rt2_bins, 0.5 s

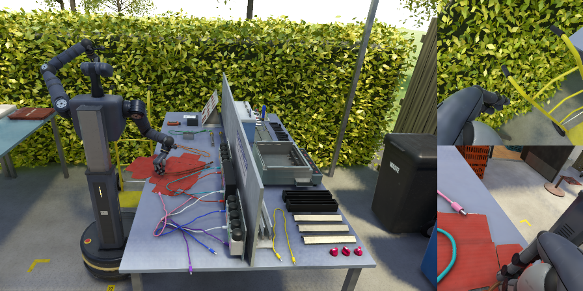R -74 -385 40, -22 -17 -96, -61 79 0, 0, tips 14 39 126, 25 48 125, 7 53 126, -10 43 56, -22 42 51. L 530 143 589, 0 0 -100, -100 0 0, 96, tips 15 12 123, 21 -106 124, 4 -106 125, -13 -107 122, -28 -104 102. Base. Camera -1713 -628 1081, 89 -7 -45, -6 -100 4

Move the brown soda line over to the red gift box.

0 127 130 114 129 126 127 255 128 128 128 128 128 128 128 128 128 128 128 128 128 128 128 128 128 128 128 128 128 0 128 128 128 128 128 128 128 128 128 128 128 128 128 128 128 128 128 128
